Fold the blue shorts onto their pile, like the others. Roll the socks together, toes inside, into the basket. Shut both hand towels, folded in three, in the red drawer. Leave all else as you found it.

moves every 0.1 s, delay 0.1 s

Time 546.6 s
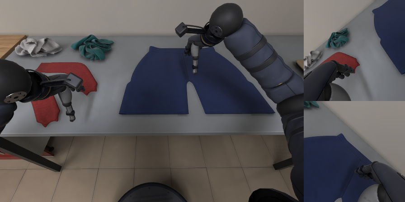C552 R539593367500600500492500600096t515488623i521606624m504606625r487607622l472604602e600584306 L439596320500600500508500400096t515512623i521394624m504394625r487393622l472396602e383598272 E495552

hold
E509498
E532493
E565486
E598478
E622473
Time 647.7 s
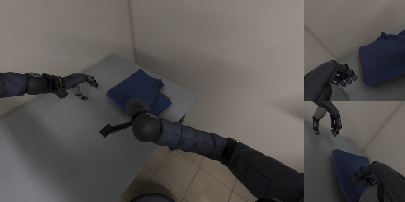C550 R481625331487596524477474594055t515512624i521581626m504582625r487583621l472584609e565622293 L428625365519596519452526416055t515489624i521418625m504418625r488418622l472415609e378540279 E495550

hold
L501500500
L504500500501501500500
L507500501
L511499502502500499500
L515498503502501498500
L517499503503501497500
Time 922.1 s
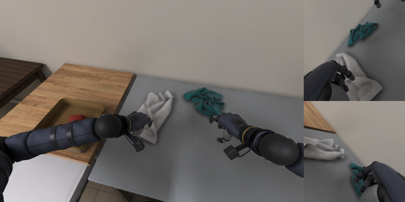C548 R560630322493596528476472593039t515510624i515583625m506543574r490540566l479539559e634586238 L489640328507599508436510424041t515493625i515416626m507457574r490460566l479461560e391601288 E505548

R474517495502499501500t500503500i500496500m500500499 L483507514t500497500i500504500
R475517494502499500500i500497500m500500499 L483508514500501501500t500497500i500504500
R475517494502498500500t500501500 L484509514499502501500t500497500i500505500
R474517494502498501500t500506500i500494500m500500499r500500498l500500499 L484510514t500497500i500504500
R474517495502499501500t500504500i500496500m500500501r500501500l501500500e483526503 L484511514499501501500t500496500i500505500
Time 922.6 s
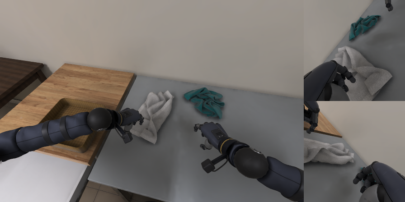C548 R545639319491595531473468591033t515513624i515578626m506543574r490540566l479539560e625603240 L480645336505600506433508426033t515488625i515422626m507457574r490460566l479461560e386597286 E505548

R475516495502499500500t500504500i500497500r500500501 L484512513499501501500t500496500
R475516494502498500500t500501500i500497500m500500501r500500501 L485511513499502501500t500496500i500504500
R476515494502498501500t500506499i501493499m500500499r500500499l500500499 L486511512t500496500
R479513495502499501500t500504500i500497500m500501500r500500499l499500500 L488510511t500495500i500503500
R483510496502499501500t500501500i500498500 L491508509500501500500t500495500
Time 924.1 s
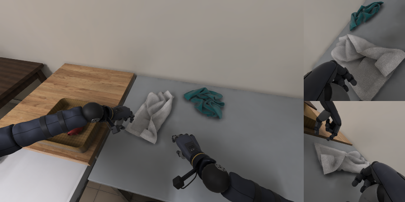C548 R526652317485592537466460585021t515522624i516571625m506544574r490540566l479539559e613618241 L470653346503600504431505428020t515478625i515429626m506457575r491460566l479461560e384594285 E505548

R494504508503491502500t500505499i500496499m500500499r500500499 L501503502501500499500
R493504508503490502500t500501500i500501500m500500499r499500500 L501503502
R492505508503490502500t500504500i500497500r500500499 L501503501
R492505509504490503500t500498501i500502501m500500501r500500501 L502504501
R491505509504490503500t500503500i500496500m500500499r500500499 L501504501
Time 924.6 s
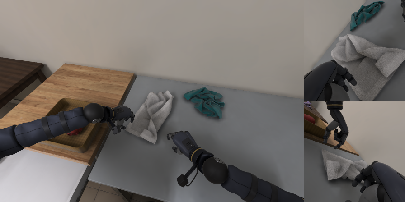C548 R521654322474589539453454575016t515525624i516570625m506544574r490540566l479539559e615615244 L470655347504600505431507428020t515478625i515429626m506457575r491460566l478461560e384595285 E505548

R492505508503490502500t499498500i499501500m500500501r500500501 L501504501501500499500
R491505508503490502500t500498500 L500505501
R491505508503490503500t500498500 L500505501e500499501
R491505508504490503500 L500505501
R492505507504490502500 L501505501501500499500
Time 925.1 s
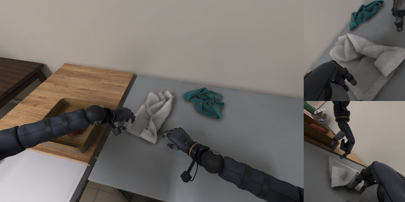C548 R516657326463585538442447562019t515524624i515571625m506543574r490540566l479539559e614614251 L471658348505600506431508428020t515478625i515429626m506457575r491460566l478461560e385596285 E505548

R491506507503490502500i500499500 L501505499
R491506507502491503500t500501500 L500505499
R490506507502491503500 L499506500
R490507507502491503500 L500507500
R491506507502492503500 L500508500
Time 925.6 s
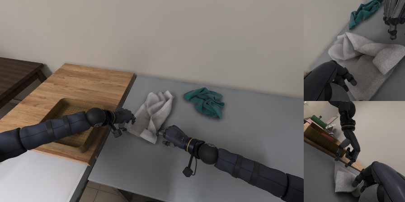C548 R510660330452581535435441548017t515524624i515570625m506543574r490540566l479539559e612613260 L471661348506600507431509428020t515478625i515429626m506457575r491460566l478461560e385597285 E505548

R491505506502493502500 L500507500
R490503506501495501500 L500506500
R489501507500497501500 L500505500
R489500506 L500504500
R491501505 L500503500
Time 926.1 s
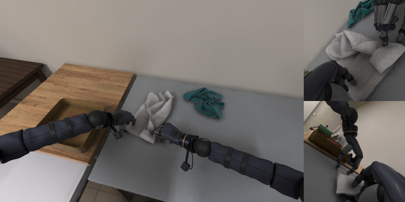C548 R504662334448579532433439541017t515524624i515570625m506543574r490540566l479539559e608613266 L471664348506600506431509428020t515478625i515429626m506457575r491460566l478461560e386599284 E505548

R493500504 L500502500
R495500504 L500502500
R497500502
hold
R500500500
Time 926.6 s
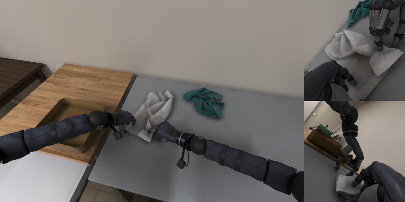C548 R502662335448579532433439541017t515525624i515570625m506543574r490540566l479539559e605614269 L471665348506600506431509428020t515478625i515429626m506457575r491460566l478461560e386599285 E505548

hold
Rt500502500i500497500 Lt500499500i500501500
Rt500504499i500496499m500500499r500500499 Lt501493499i501507499m500500499r499500499l500500499
R499499501t500502500i500497500m500500499 Lt501486497i501514497m500500497r500500497l501500497
Rt500502500i500498500 Lt501482495i502517495r500500497
R499499501t501506499i501494499m500500498r500501498l500500499 L500500500500500501500t501486496i502513496m500500497r500500497l501499497
R499500500t500503500i500496500m500500501r500500501l500500501 Lt501491498i501508498m500500497r500500497l501500497
R499500500t500503501r500500501l500500501 L500499500499500500500m500500497r500500497l500500498
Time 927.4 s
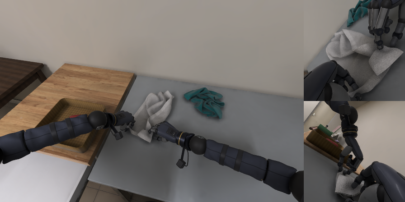C548 R501662335448579532433439541008t516530624i516564625m506543572r490540565l479539559e605613269 L471665348505600506431508428000t516463621i517444622m507457571r490460562l479460556e387599285 E505548

R499499500i499498501 Lt500493498i500507498m500500497r500500497l500500498
Rt499503500i500496500 Lt500491498i501508498m500500497r500500497l500500498
Rt499505500i500495500 Lt501491497i502509497m500500497l500499498
Rt500503499i501498499 L500500500500500501500t501490497m500500497r500499498l500499498
Rt501508498i501493498m500500498r500500498l500500498 Lt501489497i502510497m500500497
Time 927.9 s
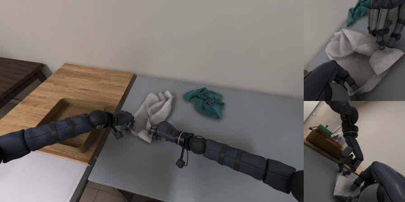C548 R501661335448579532433439542002t515534624i516559625m506543574r490540566l479539560e605613269 L471665348505600505431507428000t516462622i517444623m507457566r491460558l479460553e387599285 E505548

Rt501514495i502487495m500500497r500500497l501500497 Lm500499498l500499499
Rt501516495i502485495m500500497r500500497 Li501511496r499499499l500499499
Rt501511496i502490496m500500497r500500497l501501497 L501500500499500500500t500488496i501512496m500499499
Rm500500497r500500497 Lm500499499r499499499
Rt502510496i502490496m500500497r500500497l500500498 Lr500498499
